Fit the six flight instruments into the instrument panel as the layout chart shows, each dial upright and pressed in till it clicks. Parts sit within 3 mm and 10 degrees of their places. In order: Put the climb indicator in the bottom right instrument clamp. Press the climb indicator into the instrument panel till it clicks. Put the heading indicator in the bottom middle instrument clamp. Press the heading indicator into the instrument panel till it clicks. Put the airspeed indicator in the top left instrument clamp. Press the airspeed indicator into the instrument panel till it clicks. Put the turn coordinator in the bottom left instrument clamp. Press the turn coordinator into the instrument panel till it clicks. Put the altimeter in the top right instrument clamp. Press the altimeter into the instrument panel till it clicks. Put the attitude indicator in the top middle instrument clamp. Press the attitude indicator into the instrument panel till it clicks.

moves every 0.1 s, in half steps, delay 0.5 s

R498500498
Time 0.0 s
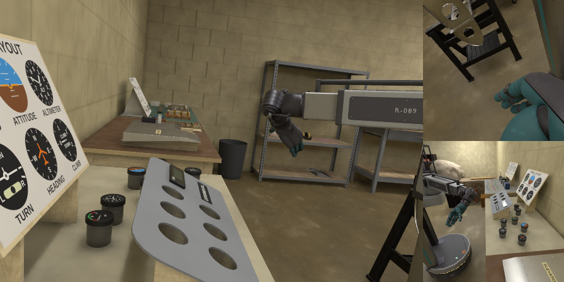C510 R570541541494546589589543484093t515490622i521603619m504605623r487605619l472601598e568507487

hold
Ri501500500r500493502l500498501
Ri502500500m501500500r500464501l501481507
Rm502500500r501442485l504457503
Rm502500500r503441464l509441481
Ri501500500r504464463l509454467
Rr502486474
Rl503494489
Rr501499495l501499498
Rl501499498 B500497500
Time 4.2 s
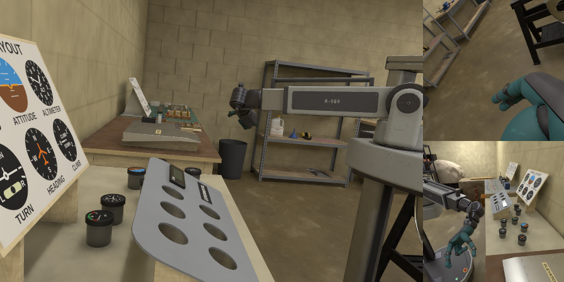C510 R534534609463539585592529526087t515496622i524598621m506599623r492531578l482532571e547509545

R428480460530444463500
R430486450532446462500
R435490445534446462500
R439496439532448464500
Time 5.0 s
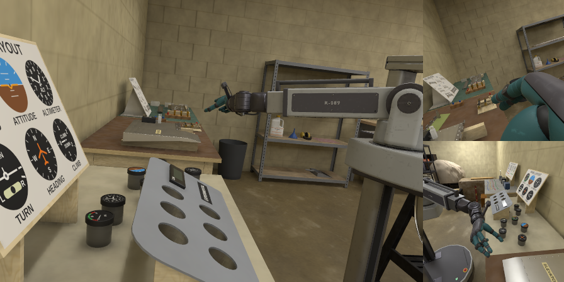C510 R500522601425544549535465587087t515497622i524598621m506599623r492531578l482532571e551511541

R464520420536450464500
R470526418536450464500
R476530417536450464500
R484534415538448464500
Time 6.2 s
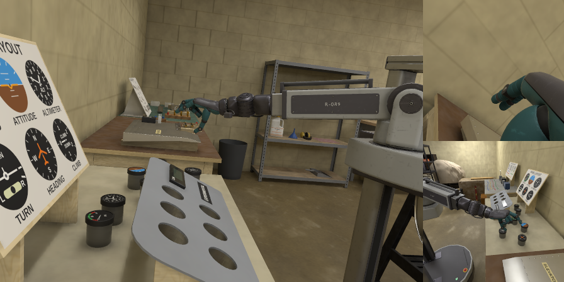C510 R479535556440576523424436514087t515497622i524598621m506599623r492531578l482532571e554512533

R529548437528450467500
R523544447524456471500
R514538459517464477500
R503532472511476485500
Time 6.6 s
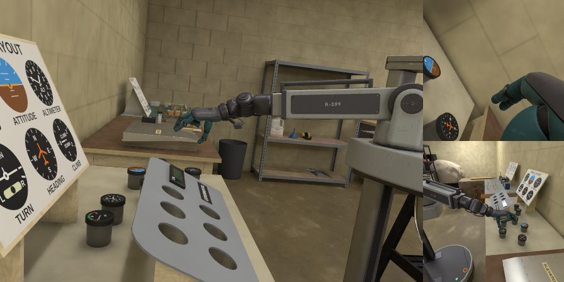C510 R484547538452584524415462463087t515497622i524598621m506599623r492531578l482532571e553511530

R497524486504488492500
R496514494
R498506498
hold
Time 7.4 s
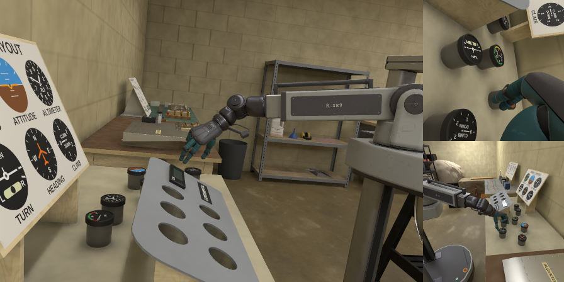C510 R490563522465589528437500422087t515497622i524598621m506599623r492531578l482532571e546513524

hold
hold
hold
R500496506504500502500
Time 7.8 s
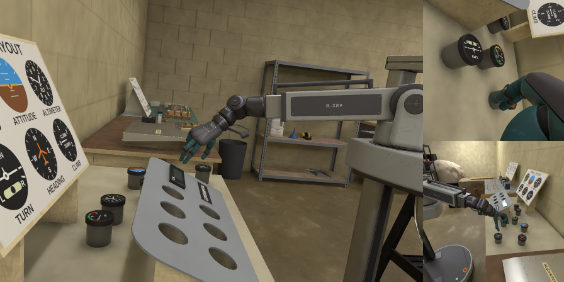C510 R490563522465589528437500422087t515497622i524598621m506599623r492531578l482532571e546514524

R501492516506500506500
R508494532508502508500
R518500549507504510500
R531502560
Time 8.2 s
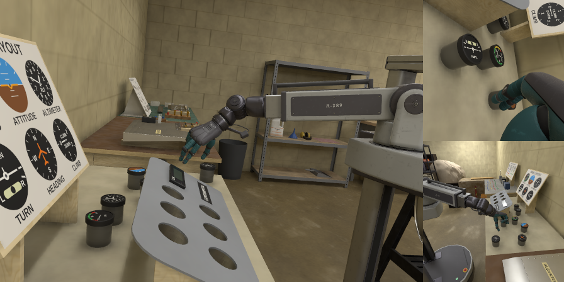C510 R490563522465589528437500422087t515497622i524598621m506599623r492531578l482532571e546514524

R539500566500502500500
R539500556496502494500
R536500544495504490500
R525504527495504490500
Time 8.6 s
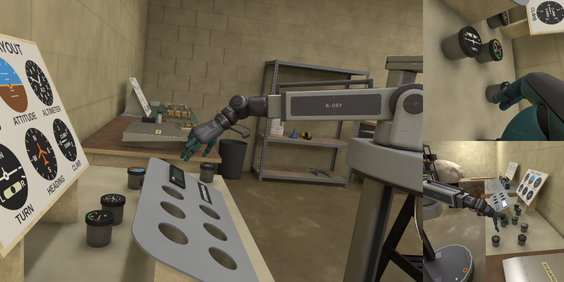C510 R491562527461586532436500423087t515497622i524598621m506599623r492531578l482532571e548513525

R513508515496502492500
R506506504
hold
hold
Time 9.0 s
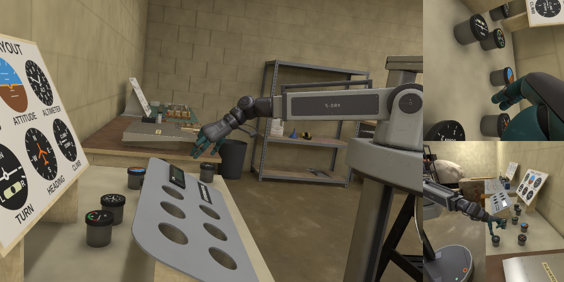C510 R499562540461587532435499424087t515497622i524598621m506599623r492531578l482532571e555514535

hold
R496512500t500503500i500497501m500497500
R496524498t500507500i500494502m500493500
R496534498t500510500i500491502m500490500
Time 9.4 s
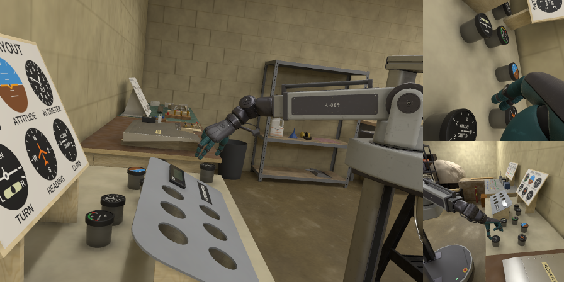C510 R503563543466589530434500425087t515497622i524598621m506599623r492531578l482532571e557513539

R496538498t500511500i500490501m500489500
R498534498t500510500i500489501m500489500
R498522498t500508500i500489500m500489500
R500512498t500504500i500490500m500490500
Rt501501500i499500500m500499500r500500499l500500499
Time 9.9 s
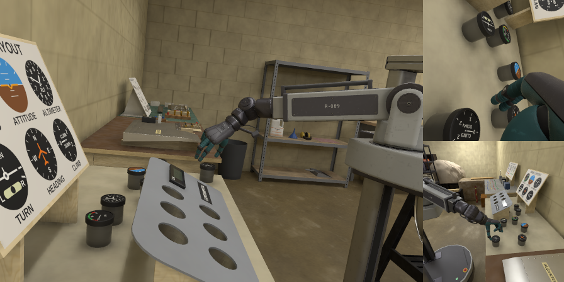C510 R502565543466589530434501425084t515498622i524596621m506598623r492531578l482532571e556515539

Rt502513499i499496500m500497499r500499496l501499497
R498500500t503525495i499489499m500491497l502499496
Rt502526495i499487499m500489497r500499496l502499496
Rt502528493i499480498m500484496r500499496l502500496
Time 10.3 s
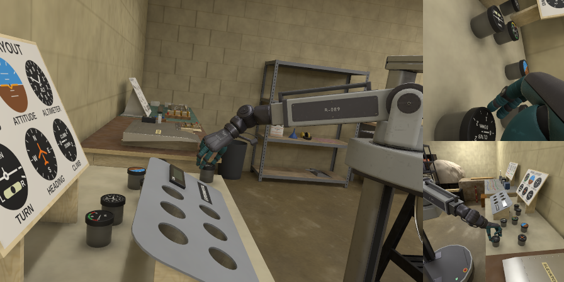C510 R502572543466589530434500425056t515511622i524582623m506582623r492531578l482532571e556521539

Rt502529492m500484496r500499496l501499496
Rr500499496l501499496
Rr500499496l501499496
Rr500499496
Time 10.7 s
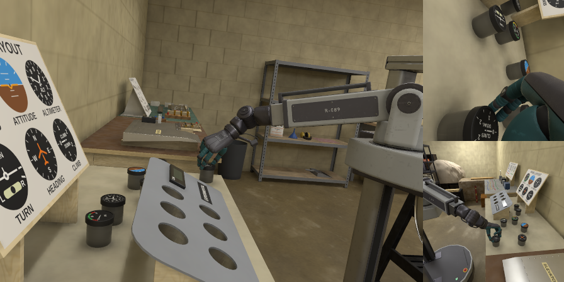C510 R502572543466589530434501425053t515512622i523581623m506579623r492531576l482532569e556521539

Ri498480497r500499496l500500498
R498494498r500499496l500501498
R498484496500498500500
R495468480500490498500t503529492i497478497m500491498r500500497l500501499
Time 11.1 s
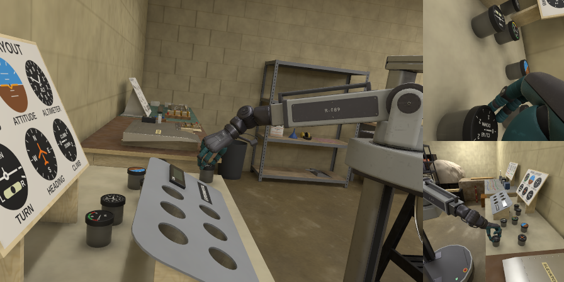C510 R502572543466589530434500425050t515514622i524581623m506577622r492529571l483530562e556521539

R492454460498480496500
R490442427498468494500
R489438399498458492500
R492440381498454494500t504528492r500501498l501500500
R494444376496450496500
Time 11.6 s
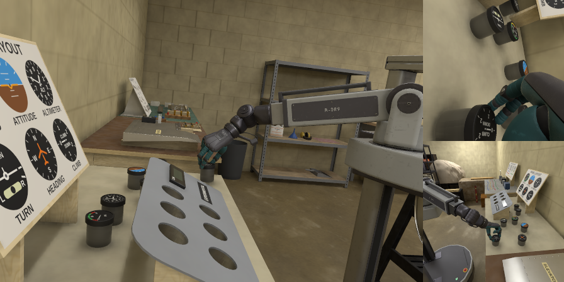C510 R502571542465589530435500424048t514515622i525581623m506573622r492528566l483530558e556520539

R497448372496448498500
R499452372494448500500
R505458370494448504500
R507462368494448508500
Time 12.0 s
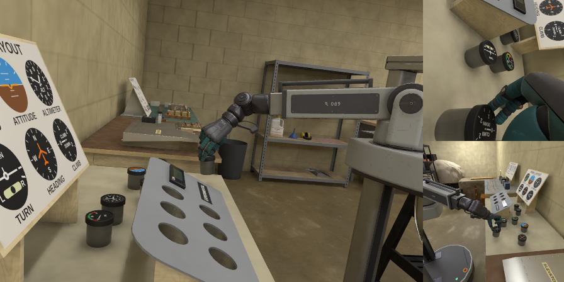C510 R500560528464590522452502412048t514515622i525581623m506573622r492528565l483531557e551510533

R511468368495448510500t504527493
R513472368497446512500
R517478371497446514500
R519480373497448516500t503526493i497479498m500493498
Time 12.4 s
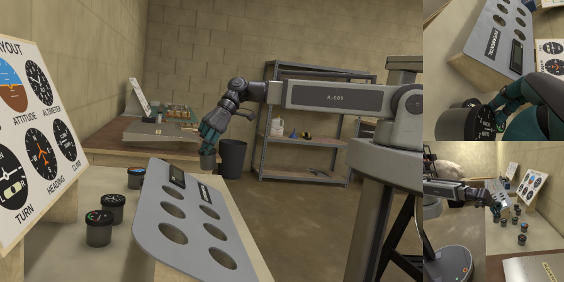C510 R500549501460591507487502401048t515515622i525582623m506573622r493529564l483531557e544501519

R520486377499450518500
R520492383501452520500t502526493
R522498385503450524500t502528492i497478497m500492498
R524504389505452524500i497477497m500491498
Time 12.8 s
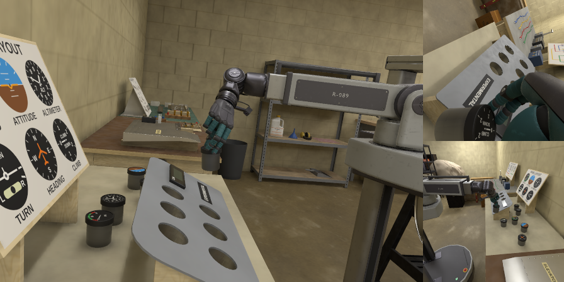C510 R503541473455589489524501403048t515515622i525581623m506573622r493529564l483531557e540496502

R521512397507454526500
R519520405509456526500t503529492
R514526423509462524500
R507532438509468520500
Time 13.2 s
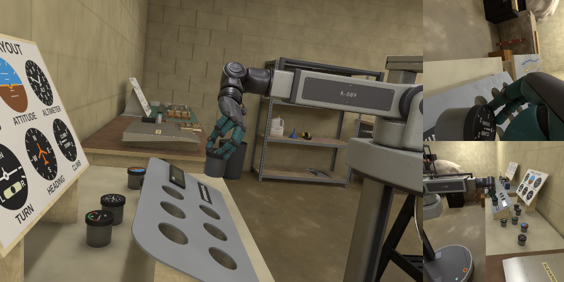C510 R506538450451583474554505416048t516515622i525582623m506573622r493529564l483531557e538494483

R500530464507476514500
R495524484504486508500
R494514496
R496504500500498500500t502528492m500492498
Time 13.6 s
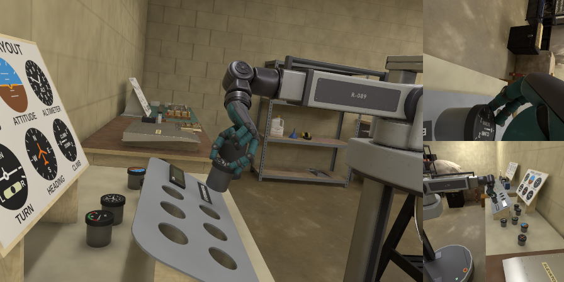C510 R512540424447575460578524442048t515515622i525582623m506573622r493529564l483531557e539495464

hold
hold
hold
hold
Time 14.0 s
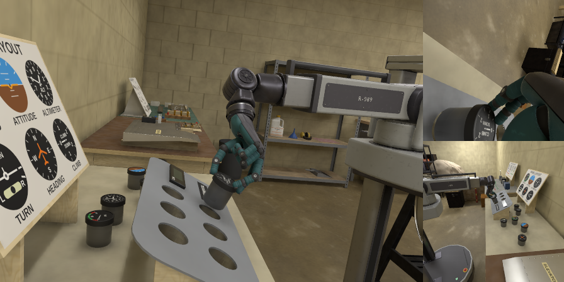C510 R512546415447571454584536458048t516515622i525582623m506573622r493529564l483531557e538499455

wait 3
R500500500494498502500
R502500498490496503500
R502502496488494503500
R502502496488494503500
R502502498490496503500
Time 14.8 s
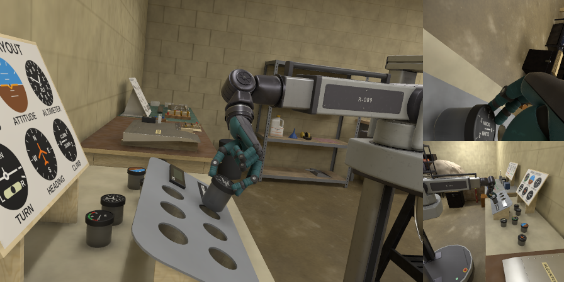C510 R512547415447571454584536459048t515515622i525582623m506573622r493529564l483531557e538499455

R500500500496498502500
hold
hold
R498506500
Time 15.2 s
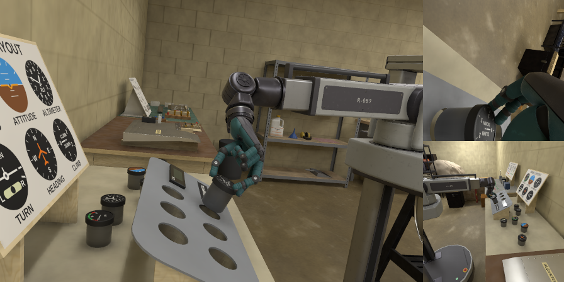C510 R512547414447568449584535459048t515515622i525582623m506573622r493529564l483531557e538501457

R496510500500498500500
R494512502
R494510502
R494510500
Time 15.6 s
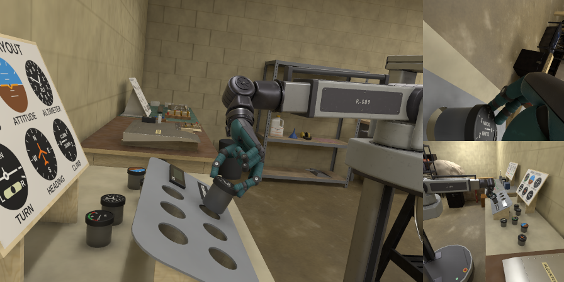C510 R513547414447564444585534459048t515515622i525582623m506573622r493529564l483531557e539502458

R494508500
R494508500
R496508500
R496504500
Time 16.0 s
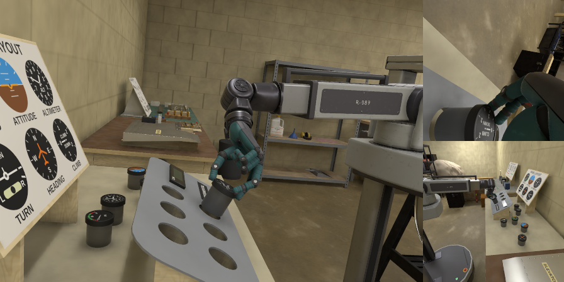C510 R512549414448564444585534460048t515515622i525582623m506573622r493529564l483531557e538504458

hold
hold
hold
R494510500
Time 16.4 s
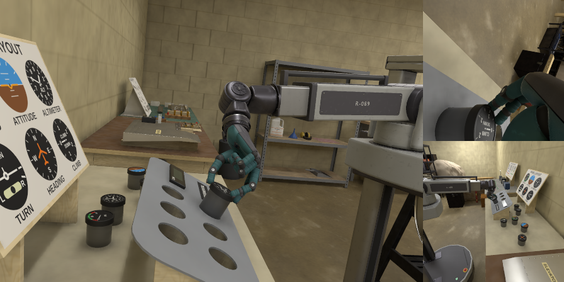C510 R511551414448564444585534460048t515515622i525582623m506573622r493529564l483531557e537506458

R490522499
R486528499
R486526499
R488520499
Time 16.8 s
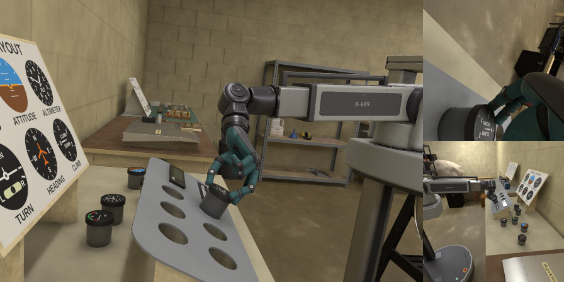C510 R511551414448564444585534460048t515515622i525582623m506573622r493529564l483531557e536506458

R492514500
hold
hold
hold
